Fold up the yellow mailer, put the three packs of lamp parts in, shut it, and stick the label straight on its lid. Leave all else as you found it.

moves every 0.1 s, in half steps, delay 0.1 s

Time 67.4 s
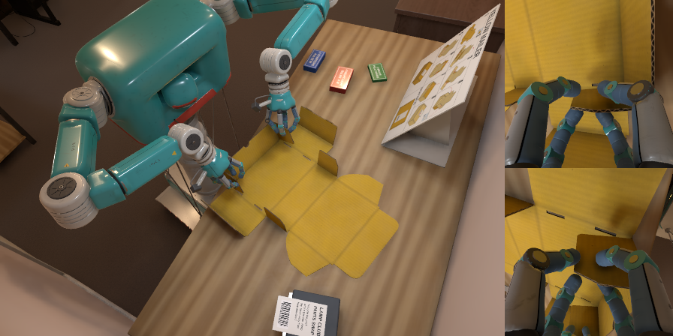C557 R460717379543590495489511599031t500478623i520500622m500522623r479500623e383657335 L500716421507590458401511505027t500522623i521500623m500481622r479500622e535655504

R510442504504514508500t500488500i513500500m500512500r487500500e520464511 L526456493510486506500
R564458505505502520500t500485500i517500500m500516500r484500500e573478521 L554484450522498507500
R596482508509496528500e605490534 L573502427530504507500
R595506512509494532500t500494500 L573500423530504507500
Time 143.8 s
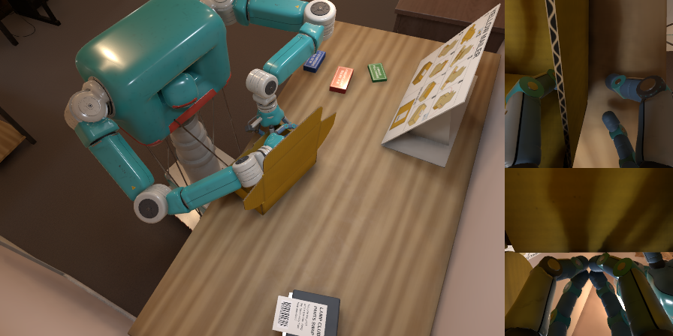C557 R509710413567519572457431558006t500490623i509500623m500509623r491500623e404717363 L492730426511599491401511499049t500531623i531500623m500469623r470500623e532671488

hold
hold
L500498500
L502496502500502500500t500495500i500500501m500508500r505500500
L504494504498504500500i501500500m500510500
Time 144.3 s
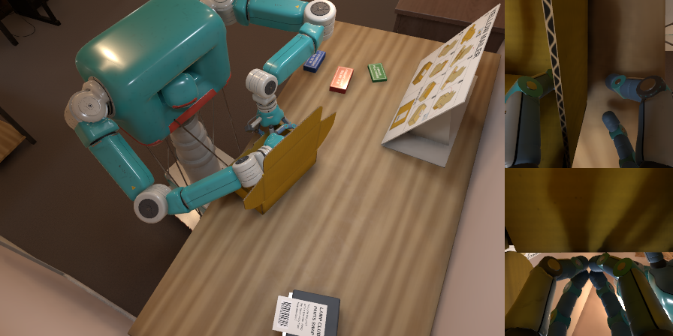C557 R509710413567519572457431558006t500490623i509500623m500509623r491500623e404717363 L492730426511599491401511499048t500531623i531500623m500469623r470500623e532671488

L506490506498506500500t500495500m500499500r505500500
L506490506500506500500t500495500r505500500
L504492504t500497500m500499500r503500500
L502494502t500495498i490500498m500512497r508500497
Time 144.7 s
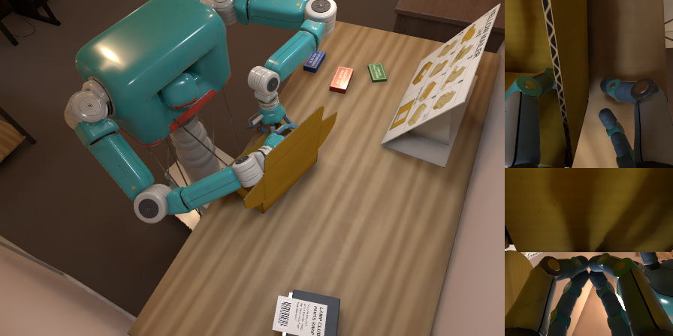C557 R509711413567519572457431558006t500490623i509500623m500509623r491500623e404717363 L493729427510599490401510503040t500524623i533500623m500470623r476500623e532670490

R504496506500502500500 Lt500489494i479500493m500524491r517500491
R513490515500506500500 Lt500482490i470500486m500532483r526500485
R513492517500508500500 Lt500485491i474500486m500526484r522500486
R506506512 Lt500488494i482500491m500519490r516500492
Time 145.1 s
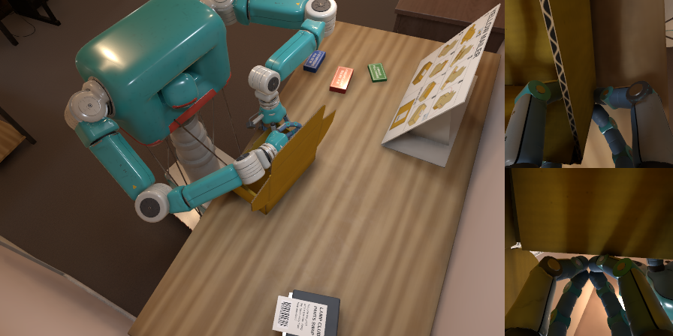C557 R511710415568519570459431559006t500490623i509500623m500509623r491500623e405717363 L493728427510599490401510503009t500512617i516500617m500490616r493500615e532670490

R500514504 Lt500495499i490500497m500508498r502500501
R498516500 Lt500499501i492500498m500504500
R498512500 Lt500501502i495500499m500503499r498500502
Li496500499m500502500r497500502
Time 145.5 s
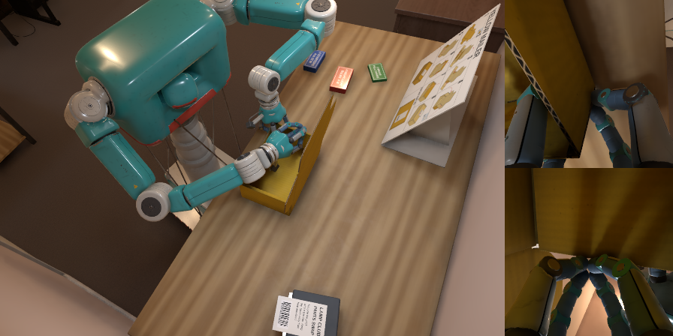C557 R512712416569519569459431559005t500491623i507500622m500509623r491500623e405718365 L493728427510599490401510502007t500511618i517500619m500491618r495500616e532670490

Ri503500502 Lt500501502i499500500m500500501r495500503
Rt500500501i504500502 Lt500502502i500500501m500499502r494500504
Li501500501m500498502r495500504
Ri505500502 Lr497500502
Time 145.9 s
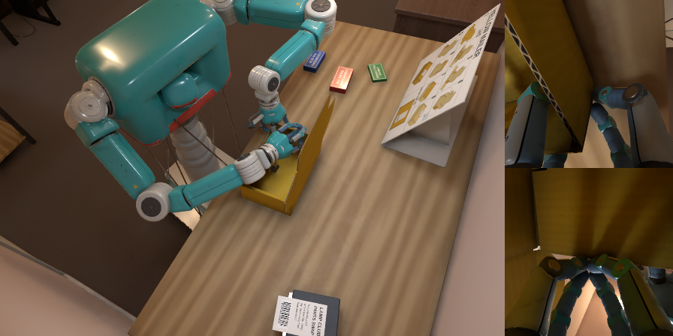C557 R512713416569519569459431559005t500491623i507500622m500510623r491500623e405718365 L493728427510599490401510503011t500514621i519500621m500489620r489500620e532670490

Lt500507502i503500502m500488503r490500503
Lt500507502m500486503
Rt500499500i505500502 Li502500502m500486503
Ri505500502 Li501500501m500496500
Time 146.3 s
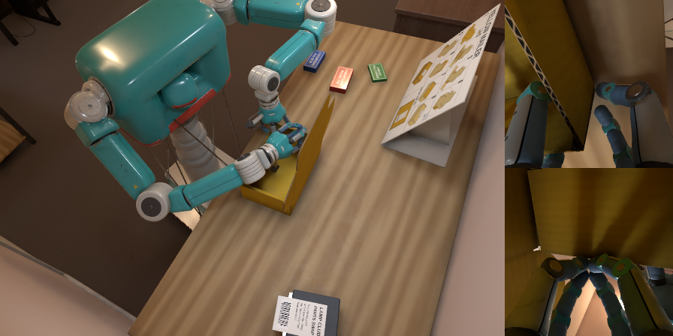C557 R512713416569519569459431559005t500491623i508500623m500510623r491500623e405718365 L493728427510599490401510503028t500520623i522500623m500479623r481500623e532670490

Ri506500502 Lm500501499
R500498502 Lm500503499
Li499500500
R498498502
Ri506500503 Li498500499
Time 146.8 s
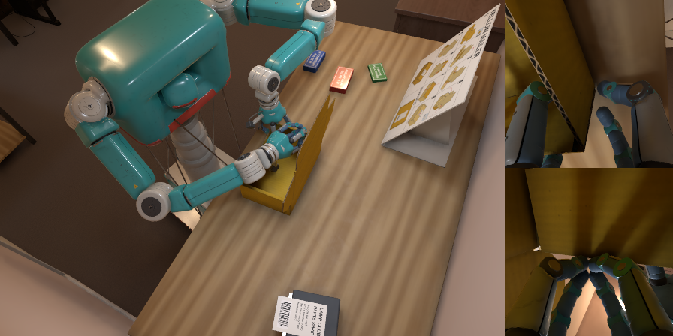C557 R512712416569519569459431559006t500490623i509500623m500510623r491500623e405718365 L493728427510599490401510503030t500521623i523500624m500478623r479500623e532670490

hold
hold
R500500500 Li498500499
R500502500 L498496502
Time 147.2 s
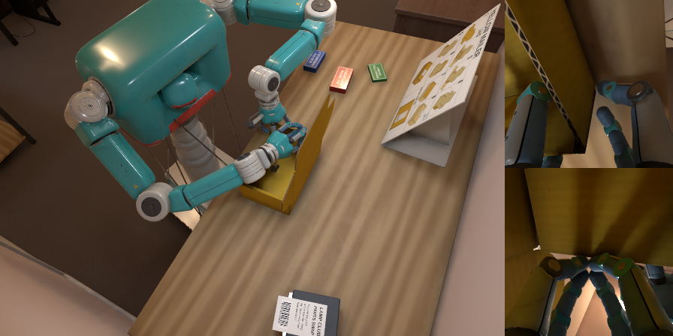C557 R512712416569519569459431559006t500490623i509500623m500509623r491500623e405718365 L493728427510599490401510503029t500521623i522500624m500478623r479500623e532670490

hold
Li498500499
Ri506500502 L498498500
hold
R500504500
R498510500 Li498500500
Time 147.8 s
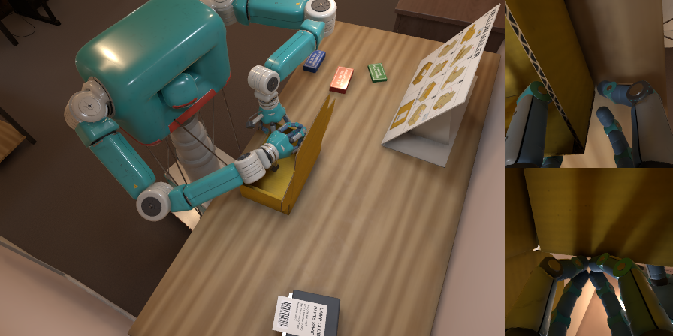C557 R512712416569519570459431559006t500490623i509500623m500509623r491500623e405718365 L493728427510599490401510502029t500521623i521500623m500478623r479500623e532670490

R498514498
R500514498
hold
Ri508500504
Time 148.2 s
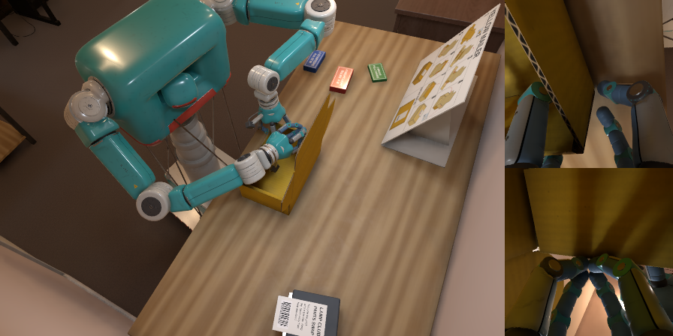C557 R512713416569518570459431559005t500491623i508500622m500509623r491500623e405719366 L493728427510599490401511502029t500521623i521500623m500478623r479500623e532670490

Lm500501500
Ri509500504
hold
Lt500495500m500505500r505500500
Ri510500504 L502498502i499500500
R500514498 L504498504t500495500m500505500r505500500
R500518498i511500504 Lt500495500m500506500r506500500
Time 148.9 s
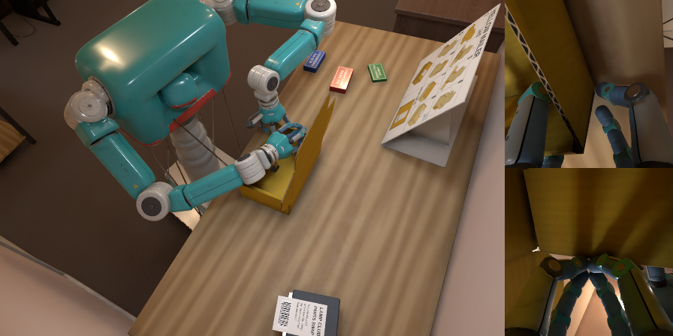C557 R512713416569518570459431559005t500491623i508500622m500509623r491500623e405719366 L493728428510599490401511502024t500517623i521500623m500480624r482500623e532670490

R500524498 L502498502i499500500m500506500
R500528498 L502498502t500498499i495500498m500504498r503500498
R500532496i512500505 Lt500496497i490500496m500507496r507500496
Ri513500505 L502502500t500493495i485500493m500511493r510500493
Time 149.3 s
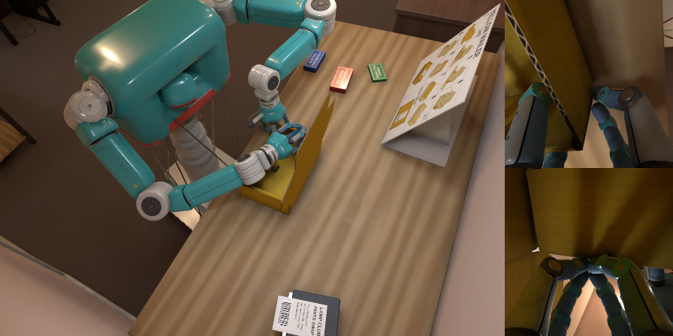C557 R512713416570517570458431559004t500492623i507500622m500509623r491500623e405719366 L493728428510599490401511503014t500513623i521500624m500486624r487500623e533670491

R498532494t500498502 L502506500r509500495
R498534492t500497502i514500506 L502506500t500495498i485500494m500509495r506500497
Ri515500506 L502506502
Ri516500506 Lr503500499
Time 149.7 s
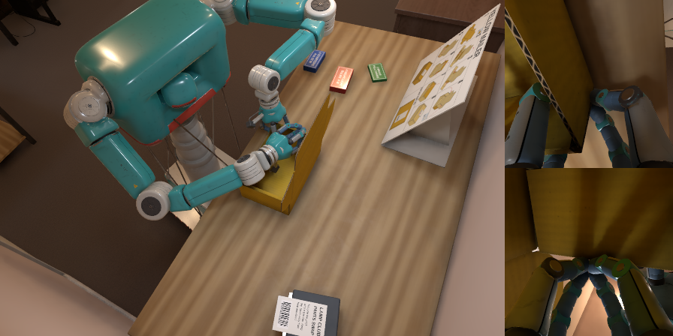C557 R511713416570516570457431558004t500492623i506500622m500510623r491500623e405720366 L493729428510599490401511503008t500510620i519500623m500489621r494500619e533670491

R500534496t500496502 L502506500
Ri517500506
R502536498i518500506
R502540498t500495502
R502544496i519500506
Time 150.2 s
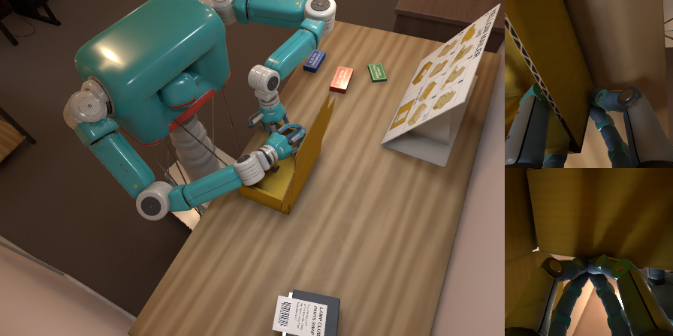C557 R511713416570516570457431558004t500492623i506500622m500510623r491500623e405720367 L493729428510599490401511502007t500509621i519500623m500489621r494500619e533670491

Lm501508496
Rt500494503i521500507 Lm501508496
Li485500493m501508496
Ri522500507 Lm501508496
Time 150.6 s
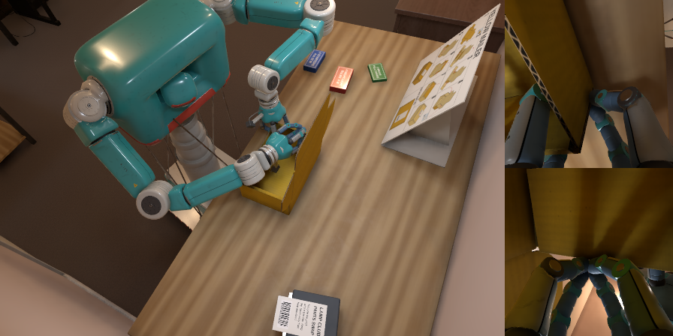C557 R511713416570516570457432559004t500492623i506500622m500510623r491500623e405720367 L493729428511599489401511502007t500509621i519500623m500489621r494500619e533670491

Rt500493503 Lm501508496
Ri523500507 Lm501508496
Ri524500507 Lt500498499i490500496m501506498r502500499
Rt500492503 Lt500499500i498500500m500501500r501500500
Ri525500508 Lt500501500i501500500m500499500r499500500
R500544494 Lt500503500i502500500m500498500r497500500
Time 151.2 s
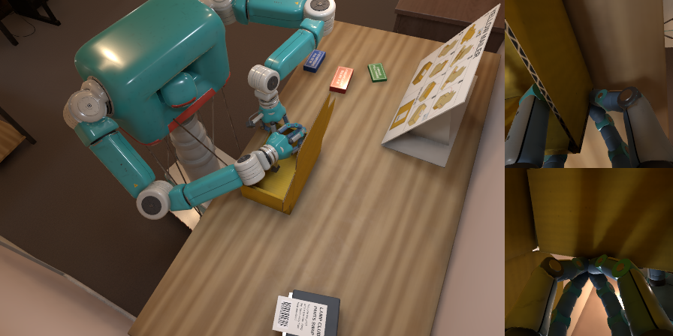C557 R512713416570515570457431558004t500492622i506500622m500510623r491500623e405720367 L493729428511599490401511502008t500509621i520500623m500488621r494500619e533671491

Ri526500508 Lt500504500i503500500m500496500r496500500
Ri527500508 Lt500508500i504500499m500494500r492500501
Rt500491504i528500508 Lt500516501i514500499m500482501r482500503
L504500498t500516502i511500500m500483502r481500504
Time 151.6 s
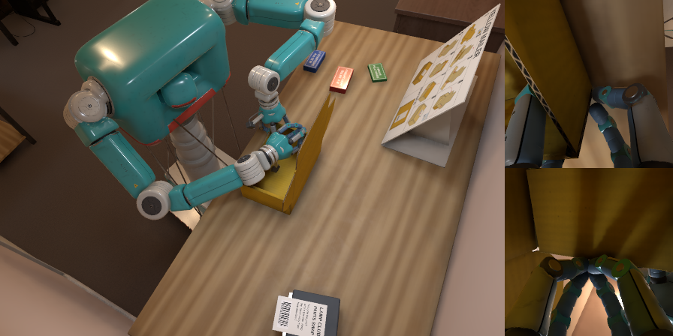C557 R512713416570515570457431558004t500492622i506500622m500510623r491500623e405720367 L493729428510599490401511502019t500515621i524500623m500484621r488500619e533671491

Ri529500508 Lt500512502i506500501m500488502r485500503
Rt500490504i530500508 Li499500500m500495501r491500501
Li498500500
Ri531500508 Lr497500500
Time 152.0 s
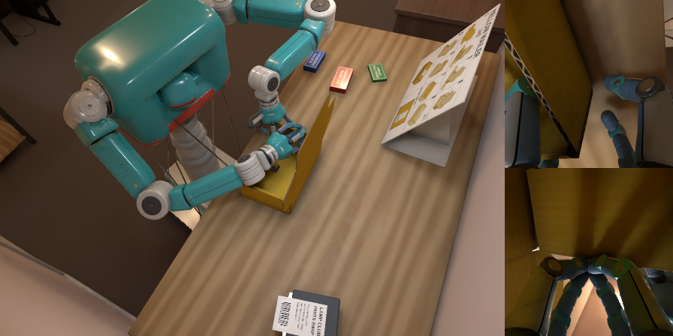C557 R512713416570515570457431558004t500492622i506500622m500510623r491500623e405720367 L493729428510599490401511503047t500530623i532500623m500470623r471500623e533671491

R500540494
R500524494t500489504i532500508
R500508494i533500508
R500490496t500490504
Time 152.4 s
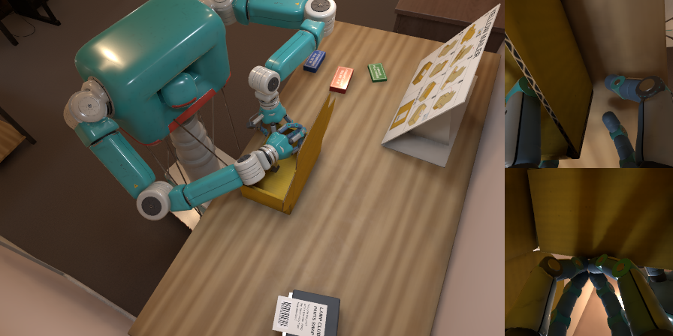C557 R512713416570516570458431559006t500490623i508500623m500510623r491500623e405720366 L493730428510599490401511502048t500530623i531500623m500469623r469500623e533671491

R498484500
R496488502t500504499i525500505
R496498502t500508498i516500503
Rt500508497i510500502
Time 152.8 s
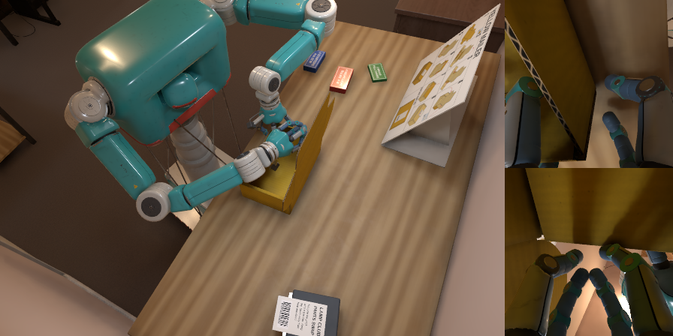C557 R512710415570518569459431559012t500484626i524500628m500509623r491500623e406717364 L494729428510599490401510503048t500530623i531500623m500469623r469500623e533671491

Ri506500501
R496502502t500497499i509500499m500505500r495500500
R496492502i507500499 Li499500500
R498486504500496502500i505500498r495500500 L498498502500498500500
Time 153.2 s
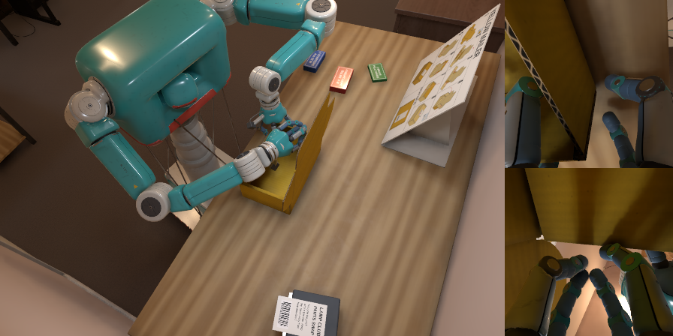C557 R512709415570519569459431559009t500488623i525500627m500511623r489500623e406717364 L494730428510599490401510503048t500530623i531500623m500469623r469500623e533671491

R502490512500486500500i500500498 L494498500500486500500
R507496522500476500500i489500497 L492496498500476500500
R507500526500472500500i487500497 L492494498500474500500
R505498526500472500500i489500498 L492494500500474502500
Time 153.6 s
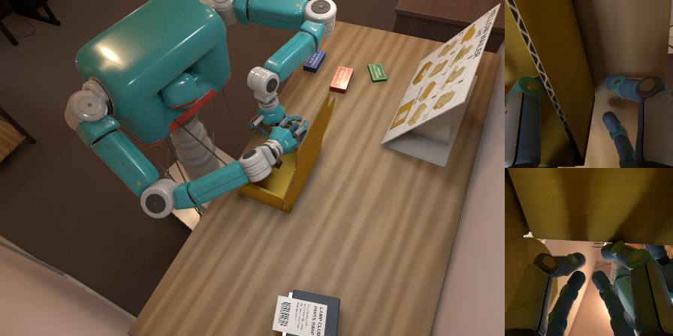C557 R512708418560519578453430554015t500486623i524500625m500514623r485500623e410715366 L493729428511599491401510491048t500530623i531500623m500469623r469500623e532671489

R505498526500472500500 L490496500500472502500
R505500524500476500500t500505500i493500500m500495500r505500500 L490496498500476500500i498500500
R503500514500486500500i494500500 L494496498500486500500
Rt500503499i496500499m500497499r504500499
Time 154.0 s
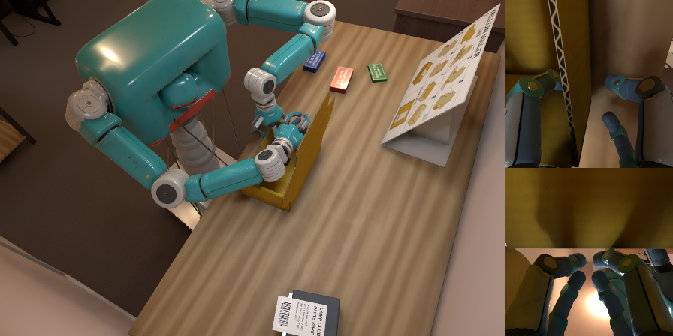C557 R513708424544519588443430544011t500488624i514500624m500513624r487500624e418711371 L491729427512599494404510473048t500530623i531500623m500469623r469500623e531671487

R498500500t500507496i489500494m500489494r511500494 L498498502
R498504500t500501500i498500500m500499500r502500500 Lm500501500
R498510500i500500501
R498516502 Li499500499
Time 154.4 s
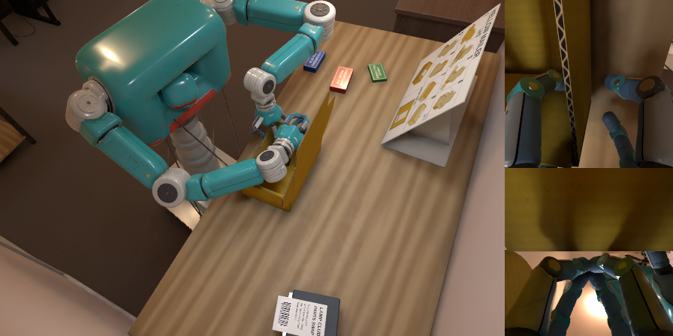C557 R513709424544519588443430543004t500491623i509500623m500508622r491500622e418711372 L491728427512599494404510472049t500530623i531500623m500468623r469500623e531671487

R498520502
R500522500 Lm500502499
Lt500495500m500501499r505500500
Ri506500503 Li500500501r509500500
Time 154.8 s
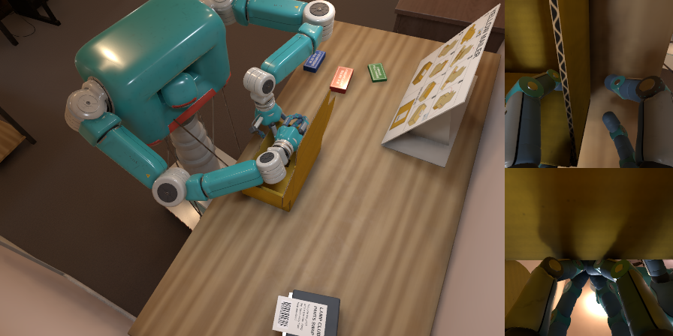C557 R513711424544518588443430543006t500491623i505500621m500510624r491500623e418712373 L491728427512599494404510472049t500530623i531500623m500468623r469500623e531671487

Ri507500503 Lt500495500r504500500
Ri508500503 Lt500495500m500501500r504500500
Lt500499500i497500499m500502500r501500500
Ri509500503 Lt500494497i487500496m500512497r510500496
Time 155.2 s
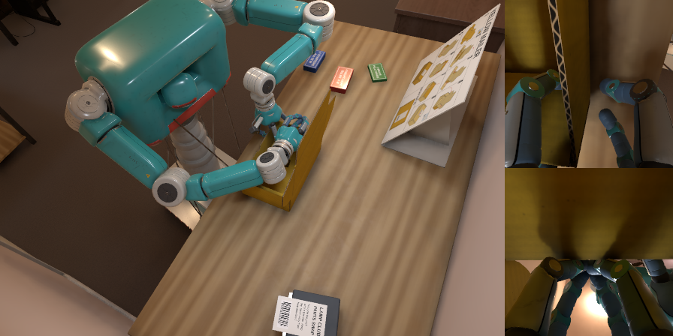C557 R513711424544518588443430543006t500491623i505500622m500510624r491500623e418712373 L491728427512599494404510472042t500523623i531500624m500468623r476500623e531672487

Ri510500503 Lt500487493i477500490m500523491r520500490
R502516498i511500504 Lt500480489i469500484m500532484r528500484
Lt500486492i477500487r520500488
Ri512500505 Lt500491496i485500492m500529485r514500493
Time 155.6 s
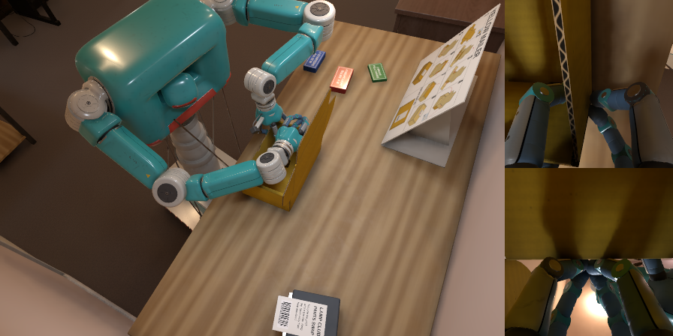C557 R513711424543519588443430543006t500491623i505500621m500510624r491500623e418712372 L491729428512599494405510472020t500508615i512500616m500475621r493500615e531672487

Ri513500505 Lt500497500i488500495m500525488r511500495
Lt500498500i489500495m500524489r510500496
Ri514500505 Lt500500501i491500496m500521491r507500497
Ri515500505 Lt500503502i496500498m500516493r503500499
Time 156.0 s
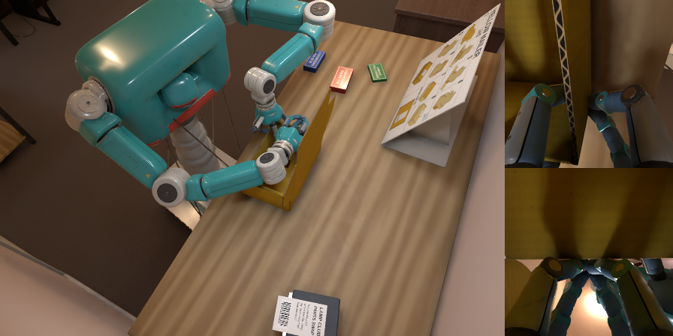C557 R513711424543519588443430543006t500491624i506500622m500510624r491500623e418712372 L491728428512599494405510471018t500507616i512500617m500476622r493500616e531671487

Lt500506503i501500501m500511496r498500502
Ri516500505 Lt500513506i512500506m500499501r485500507
Li511500506m500504501r483500507
Ri517500505 Li510500505m500506501
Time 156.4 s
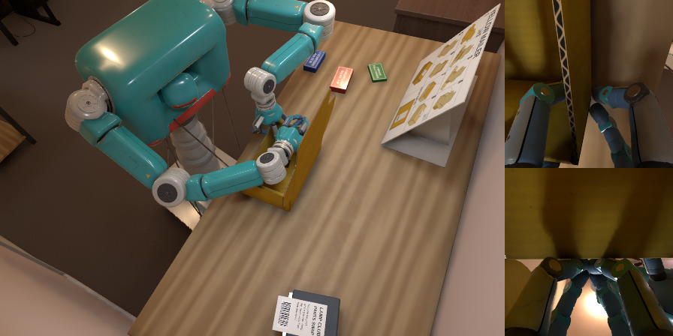C557 R513711424543519588443430543006t500491624i506500622m500510624r491500623e418712372 L491728428512599494405510472030t500517621i518500621m500473623r486500620e531671487

Li506500503m500509500r495500502
Ri518500506 Lm500510499r500500501
Li501500501m500511498r501500500
Ri519500506 Li499500500m500512497
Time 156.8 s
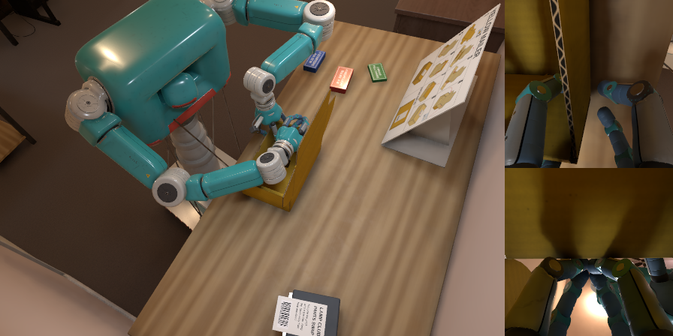C557 R513711424544519588443430543006t500491624i507500622m500510624r491500623e418712372 L491728428512599494405510472034t500521623i526500625m500474625r478500624e531671487

Li498500499m500512496r501500499
Ri519500506 Lt500497500i494500498m500510497r504500499
R502520502 L500500500t500491496i483500492m500519492r513500494
R502522502i520500506 L500500502t500483491i470500484m500531483r525500486
R502524500i520500505 L500500504t500477484i464500474m500541471r532500476
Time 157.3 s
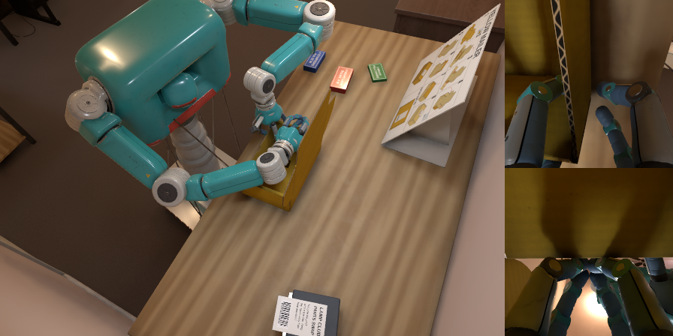C557 R513711424544519588443430543006t500491624i507500623m500510624r491500623e418712372 L491728428513599494405510472029t500518622i520500623m500475625r483500622e531671487

R502526502 L498500506t500483489r524500482
Ri521500506 L500500508t500492495i470500479m500536476r518500487
Ri522500506 Lt500494497i471500480m500534477r517500488
Ri523500507 Lt500495497i472500481m500532479r516500489
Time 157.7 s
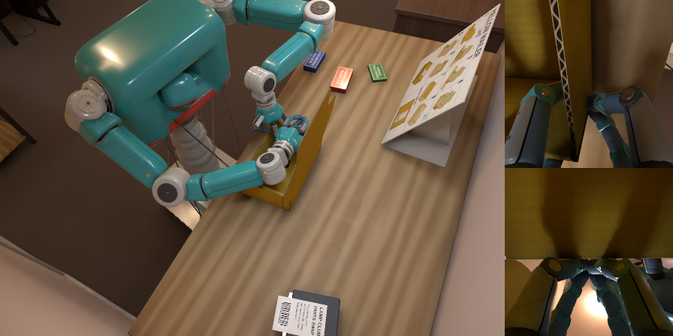C557 R513711424543518588443430543006t500491624i506500622m500510624r491500623e418712373 L492728429512599493405510472012t500505616i516500621m500480623r493500617e532671488

Ri524500507 L498500506t500495497i473500482m500531480r514500490
Lt500496497i474500484m500529482r513500491
Ri525500507 Lt500497498i476500485m500528483r512500492
Lt500498498i476500486m500527484r511500493
Ri526500507 Li477500486r510500493
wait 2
R502524500i527500507 L500500506t500494496i472500481m500531480r515500489
R502520500 Lt500488491i464500470m500539469r523500480
R502516500i527500506 Lt500487490i463500469m500540468r524500479
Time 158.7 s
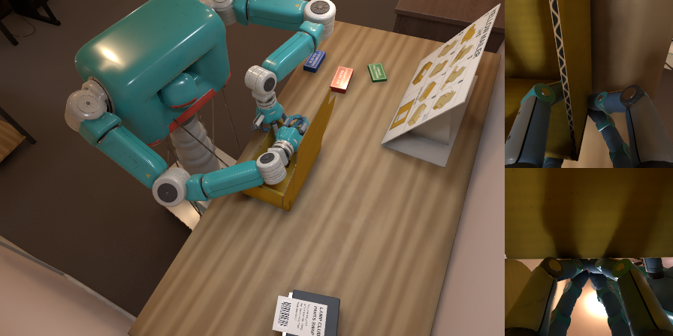C557 R513711424543518588443430543006t500490624i507500623m500510624r491500623e418712373 L492728429512599493404510472012t500506616i516500622m500480623r494500617e532671489

R502514500i527500506 L498500506
Li469501473
Ri525500505 Lt500488492m500538468
R498518502 L498498504
Ri523500505
Lt500488491
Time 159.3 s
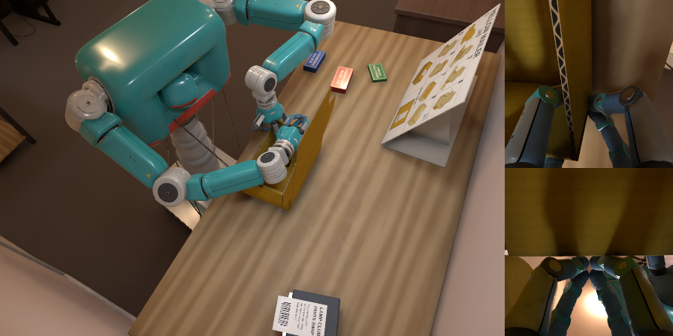C557 R513710424544518588443430543006t500491623i511500624m500510623r491500623e419712373 L492728429512599493405510472009t500505615i511500620m500483622r495500616e532671489

Li470500474
Ri522500505
hold
Lt500490492i472500477m500536471r521500482
R498522500i521500505 Lt500493495i475500481m500532476r517500486
R498528500e494506498 Lt500495496i478500484m500530479r515500489
R498532500e494506500 Lt500496498i480500487m500528482r513500491
R500534500i522500505e494510504 Lt500497498i482500488m500526483r511500492
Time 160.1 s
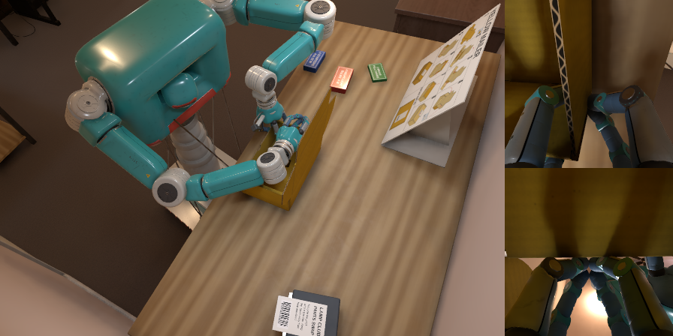C557 R513711424544518588443430542006t500491623i508500623m500510623r491500623e418712372 L492728429512599493405510472010t500506616i511500620m500483622r495500616e532671489

R500536498e494514506 L498500504t500497499i483500489m500525484r510500493
R500536498e494514506 L498502504t500497499i484500490r509500494
R500538496496502500500e494514506 L498504504t500498499m500524485
Ri526500507e494514506 L498506504r508500495
